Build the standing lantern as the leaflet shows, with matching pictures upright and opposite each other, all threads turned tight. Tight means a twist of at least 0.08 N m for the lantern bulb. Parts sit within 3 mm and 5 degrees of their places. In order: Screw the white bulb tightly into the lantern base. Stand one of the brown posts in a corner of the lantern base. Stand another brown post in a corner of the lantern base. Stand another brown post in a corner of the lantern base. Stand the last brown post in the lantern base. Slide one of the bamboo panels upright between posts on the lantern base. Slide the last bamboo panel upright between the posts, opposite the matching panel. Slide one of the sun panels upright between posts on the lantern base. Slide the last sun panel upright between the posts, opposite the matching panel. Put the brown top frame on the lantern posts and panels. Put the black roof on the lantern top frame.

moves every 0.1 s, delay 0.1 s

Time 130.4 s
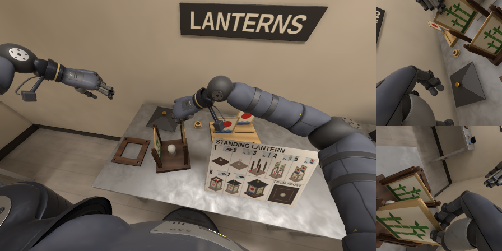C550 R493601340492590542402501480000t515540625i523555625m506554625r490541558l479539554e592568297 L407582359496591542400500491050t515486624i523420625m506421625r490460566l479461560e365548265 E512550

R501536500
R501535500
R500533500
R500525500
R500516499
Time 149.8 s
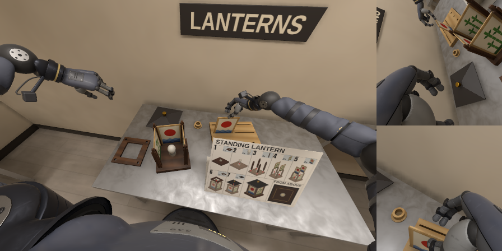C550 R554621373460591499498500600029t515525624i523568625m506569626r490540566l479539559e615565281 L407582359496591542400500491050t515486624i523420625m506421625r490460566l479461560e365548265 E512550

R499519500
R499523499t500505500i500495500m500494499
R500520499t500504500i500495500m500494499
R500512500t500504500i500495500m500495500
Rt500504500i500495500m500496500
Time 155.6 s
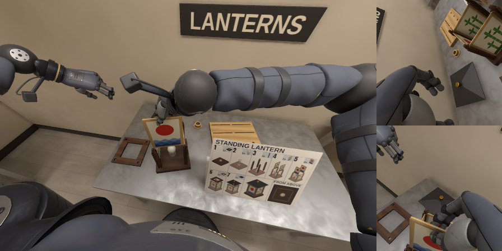C550 R476574318460591495485498599000t515538624i523553625m506553625r491542557l480539553e580535303 L407582359496591542400500491050t515486624i523420625m506421625r490460566l479461560e365548265 E512550

R501505501
R501508500
R500510500
R500511500
R500511499
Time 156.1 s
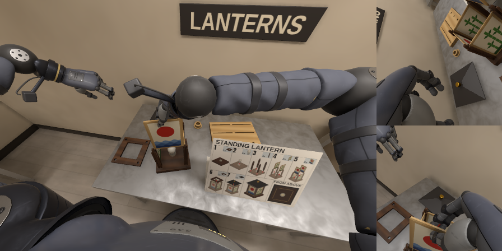C550 R476578319460591495486499599000t515538624i523553625m506553625r491542557l480539553e580537303 L407582359496591542400500491050t515486624i523420625m506421625r490460566l479461560e365548265 E512550

R500510499
R500510500
R501509500
R501505500
R500501500
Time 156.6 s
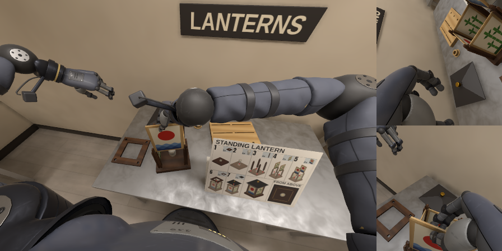C550 R476583319460591495485499599000t515538624i523553625m506553625r491542557l480539553e580541303 L407582359496591542400500491050t515486624i523420625m506421625r490460566l479461560e365548265 E512550

hold
hold
R501511500
R501523500e499510501
R500531500
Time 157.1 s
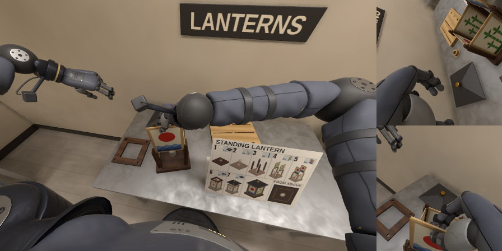C550 R476588319460591495486499599000t515538624i523553625m506553625r491542557l480539553e580543304 L407582359496591542400500491050t515486624i523420625m506421625r490460566l479461560e365548265 E512550

R500534500
R500536500
R501536500e498522500
R501536499e498522499
R500536499e498523499
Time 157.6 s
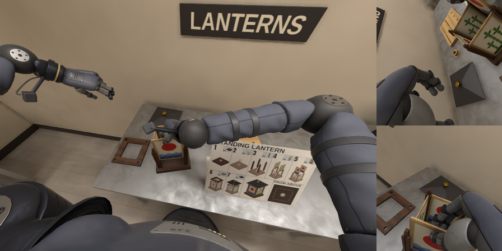C550 R476608319460591495485499599000t515538624i523553625m506553625r491542557l480539553e579556304 L407582359496591542400500491050t515486624i523420625m506421625r490460566l479461560e365548265 E512550

R500535500e497523498
R500533500e498521498
R501524500
R501517499
R500511500
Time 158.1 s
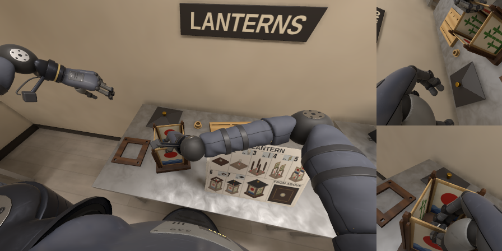C550 R476623319460591495485499599000t515538624i523553625m506553625r491542557l480539553e579565303 L407582359496591542400500491050t515486624i523420625m506421625r490460566l479461560e365548265 E512550

R500509500
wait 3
Rt501510497i499495498m500494497l500499501
Rt500503499i500498499m500498499
Rt500499500i500501500m500501500l500501500
R500501500t500498500i500502500m500502500l500501500
Rt500497500i500503500m500503500
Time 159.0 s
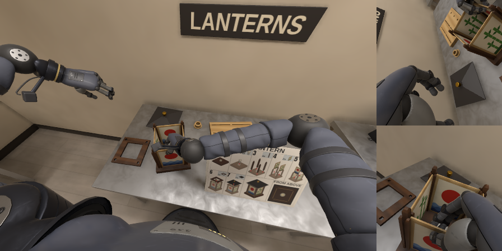C550 R476625319460591495485498599003t515536624i524554626m506554625r491542557l479539553e578567303 L407582359496591542400500491050t515486624i523420625m506421625r490460566l479461560e365548265 E512550

Rt500496500i500504500m500504500
Rt500496500i500506500m500506500r500498503l500500502
Rt500498500r500499506l500500503
Rl500499503
Rr500499503l500500502
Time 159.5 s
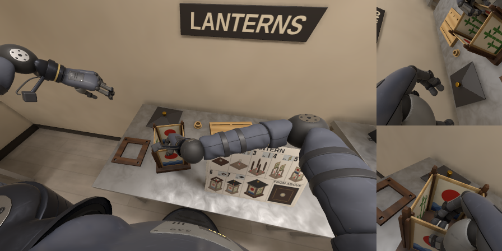C550 R476625319460591495485499599014t515532624i524561625m506561625r491540561l479539556e578567303 L407582359496591542400500491050t515486624i523420625m506421625r490460566l479461560e365548265 E512550

Rr499500502l501500502
Rr499500502
Rr500500502l500500502
Rr500500502
hold
R501498500t500496500i500504500m500504500 L500501500500499500500t500503500i500497500m500497500
R501489500 L501508500499496500500
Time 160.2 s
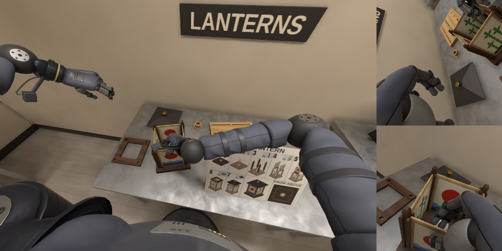C550 R476625319460591495485499599015t515532624i524561625m506561625r490540566l478539559e578567303 L407582359496591542400500490050t515486624i523420625m506421625r490460566l479461560e365548265 E512550

R501480500t500497500 L502517500497492500500
R507477502e506481501 L503526500496488499500
R514476505 L504532500495484499500
R523473507 L505535500495483499500
R532470510 L506536500495483498500
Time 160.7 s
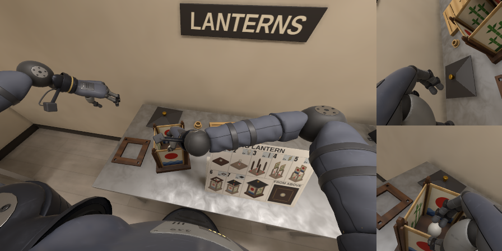C550 R482613321460591496486498599022t515528624i524565625m506565625r490540566l478539559e585558302 L408597359488594533406500466056t515488624i523418625m506418625r490460566l479461560e365549264 E512550

R537468511 L506536500495482498500
R537468510e536472481 L505536500495482498500e500502502
R538470510e536472478 L505536500495482497500
R539471511499500500500 L505536501496482496500
R540473511 L506536501496483496500
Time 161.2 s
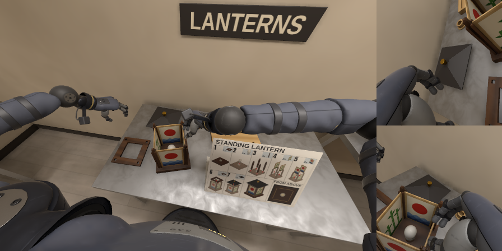C550 R502596327460591495486499599022t515528624i524565625m506565625r490540566l478539559e605544291 L411617359485597519422500437056t515488624i523418625m506418625r490460566l479461560e366550267 E512550

R542475510 L507536500496483496500
R544479509 L506535501496482496500
R545481509499500501500e529490466 L506535501496482496500
R546484509e526494466 L506536501497482496500
R547487509e524499466 L504537502497482495500
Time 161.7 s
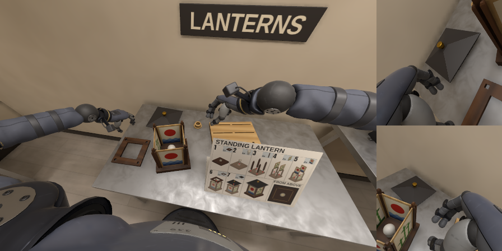C550 R526584332459591494486500599022t515528624i524565625m506565625r490540566l478539559e622538273 L414637359488599507447500415056t515488624i523418625m506418625r490460566l479461560e368556275 E512550

R546492509e520502469 L502536503498482495500
R543495508e517504472 L501536503498482495500
R534500506e511505480 L499535503498482495500
R523503504e507505487 L497533504499483495500
R511503502e503502494 L496526503500487496500
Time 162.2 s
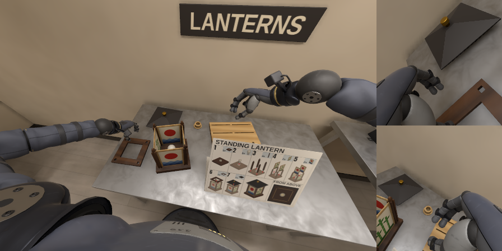C550 R546583336459591494486500599022t515528624i524565625m506565625r490540566l478539559e630541260 L415657361497600500477500403056t515488624i523418625m506418625r490460566l479461560e372565281 E512550

R503501501 L497519501500491497500
L498509501500495498500
L500502500
hold
hold
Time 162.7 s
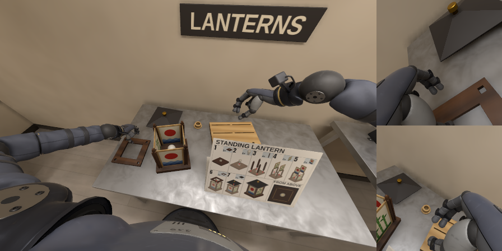C550 R547583336459591494486500599022t515528624i524565625m506565625r490540566l478539559e630541260 L414662361500600500486500401056t515488624i523418625m506418625r490460566l479461560e373568282 E512550

hold
hold
hold
R499500500
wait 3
L500509500
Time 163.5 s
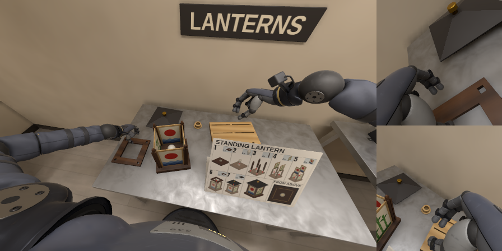C550 R547583336459591494486500599022t515528624i524565625m506565625r490540566l478539559e630541260 L414662361500600500486500401056t515488624i523418625m506418625r490460566l479461560e373568282 E512550

L500518500
L500522501e507510509
L501519501e506509507
L501510501
L500504499
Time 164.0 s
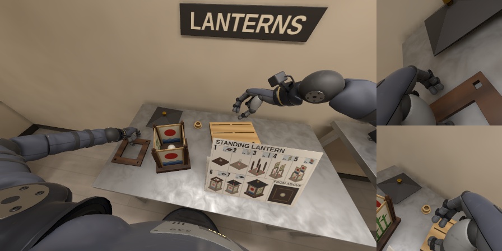C550 R547583336459591494486500599022t515528624i524565625m506565625r490540566l478539559e630540260 L414671361500600500486500401056t515488624i523418625m506418625r490460566l479461560e375572285 E512550

hold
hold
L500501500t500495500i500504500m500504500
L500502500t500494500i500505500m500505500
Li500505500m500505500
